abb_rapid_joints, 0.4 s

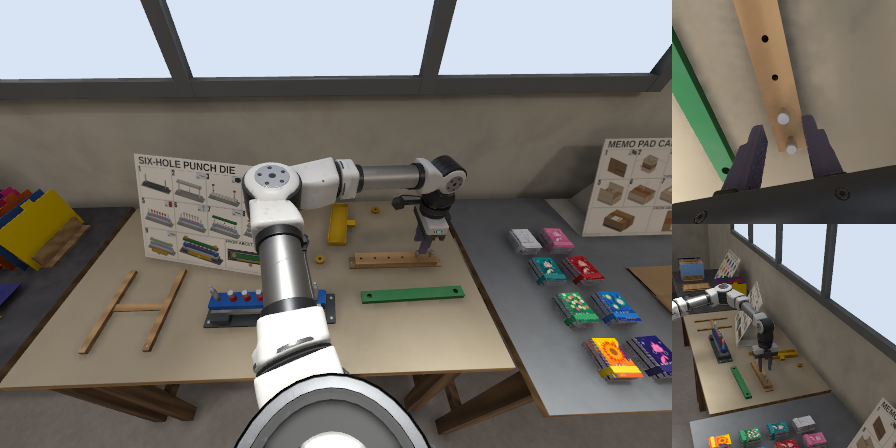R joints -20 98 96 99 83 83 13, 700 -250 83, 0 0 -100, 100 0 0, 34. Torso joints 619. Base. Camera 251 -3 613, 71 -2 -71, -3 -100 0
MoveAbsJ [-20.5,98.3,96.1,98.6,82.6,82.6,12.8], vmax, fine, tool0;
g_MoveTo 34.5;
Set_torso [618.6];
Set_base [0.0,0.0,0.0];

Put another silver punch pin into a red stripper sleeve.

MoveAbsJ [-20.2,96.8,97.9,98.6,84.4,81.1,12.3], vmax, fine, tool0;
Set_base [0.0,-0.1,0.0];
